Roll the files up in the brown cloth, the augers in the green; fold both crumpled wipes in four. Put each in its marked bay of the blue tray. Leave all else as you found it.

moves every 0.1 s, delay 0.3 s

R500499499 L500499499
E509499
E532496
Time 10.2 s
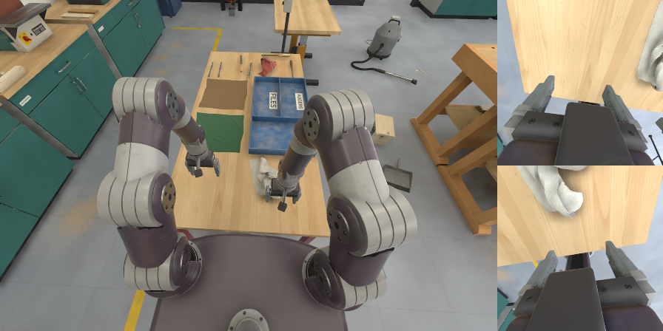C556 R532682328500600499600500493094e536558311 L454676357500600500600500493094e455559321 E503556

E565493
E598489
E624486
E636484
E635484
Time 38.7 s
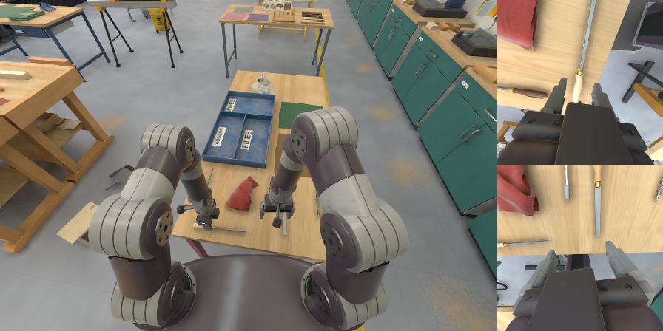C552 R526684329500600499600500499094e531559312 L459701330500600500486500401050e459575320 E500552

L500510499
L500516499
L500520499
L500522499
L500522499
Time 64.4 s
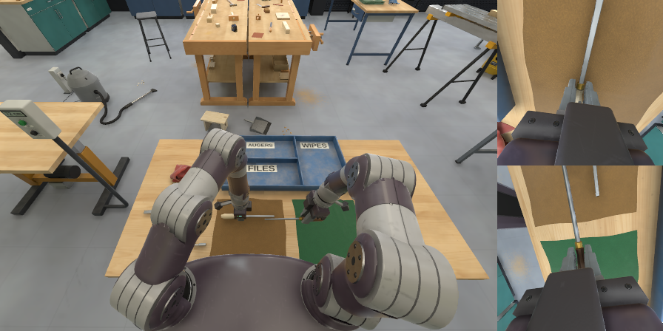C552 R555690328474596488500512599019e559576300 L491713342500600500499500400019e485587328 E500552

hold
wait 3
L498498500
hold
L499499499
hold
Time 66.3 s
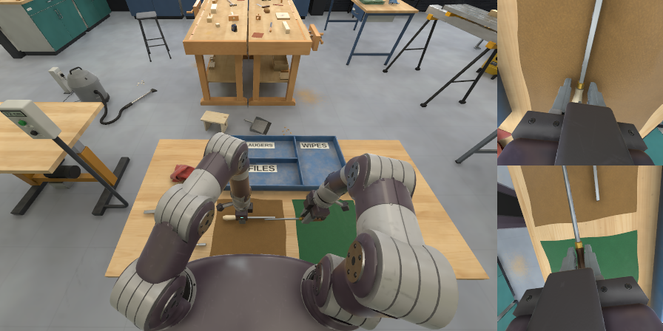C552 R555690328473596488500512599019e559576300 L492716342500600500499500400034e486590329 E500552

L499482499
hold
hold
hold
L490498500500500500516
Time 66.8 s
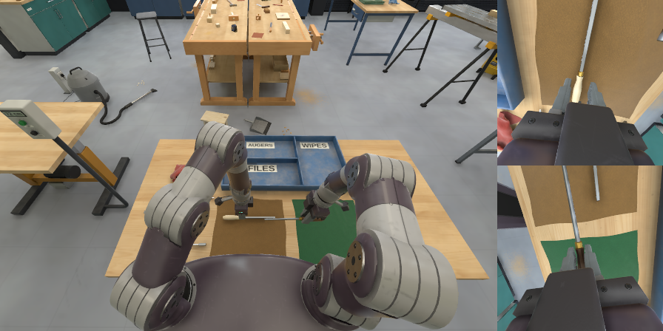C552 R555690328473596488500512599019e559576300 L492703342500600500499500400034e484578325 E500552

L479497501
L467496503
L459495504500499500500
L455495505
L454495505501499500500
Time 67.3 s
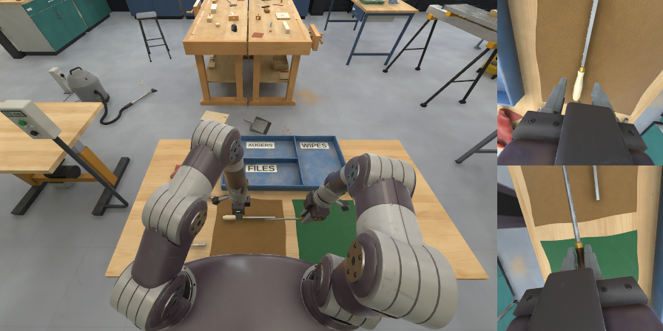C552 R555690328473596488500512599019e559576300 L489702342500600500499500400050e481577326 E500552

L454495504501498500500
L455495504
L455497505500499501500
L454499506500499501500
L454500506
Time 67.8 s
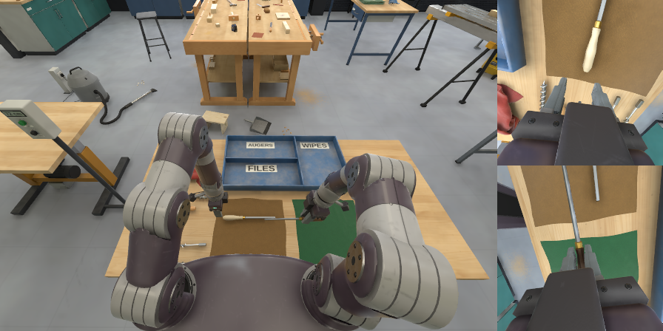C552 R555690328473596488500512599019e559576300 L465700345501600501501501400050e463574329 E500552

L454501506500499500500
L455502506
L455503506500498501500
L455502507
L456502507
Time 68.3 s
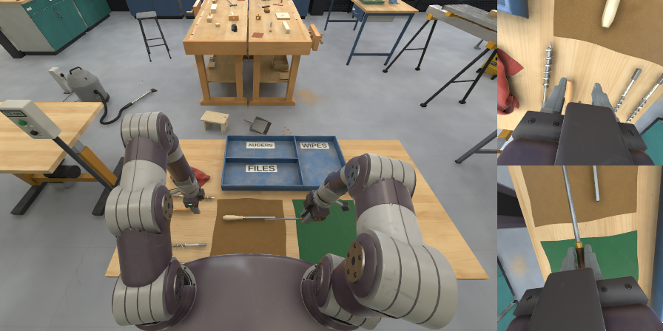C552 R555690328473596488500512599019e559576299 L441700349501600500503500400050e443575330 E500552

L464501505
L474501503500499501500
L486500502
hold
hold
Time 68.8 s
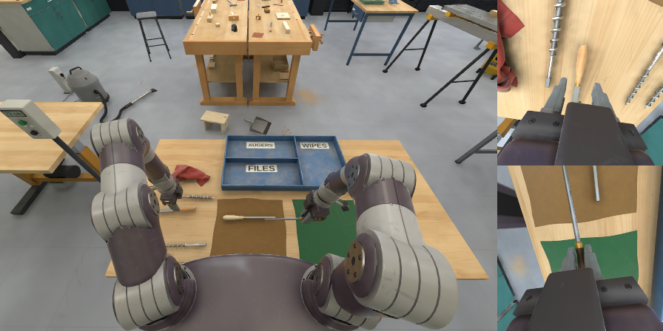C552 R555690328474596488500512599019e559576299 L418701352501600500505500400050e427579329 E500552

hold
hold
hold
L501499499
hold
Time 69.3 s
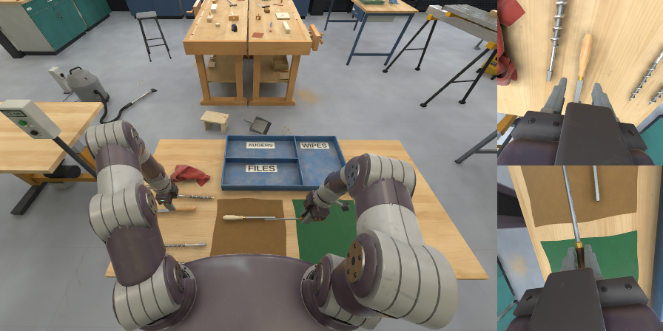C552 R555690328474596488500512599019e559576300 L414701353500600500505500400050e425580328 E500552

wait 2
R491502501 L500501499
R481506503 L500503499
R470509505 L500505499
R461512507 L500506499
R458513508 L500507498
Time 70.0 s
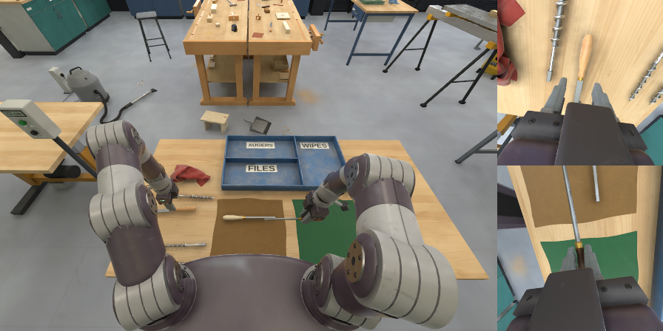C552 R554690328474596488500512599019e558576300 L415702353500600500506500400050e425580329 E500552

R458513508 L500508498
R457513507 L500507498
R458513508 L500507498
R461513507 L500508498
R466514506 L500509498
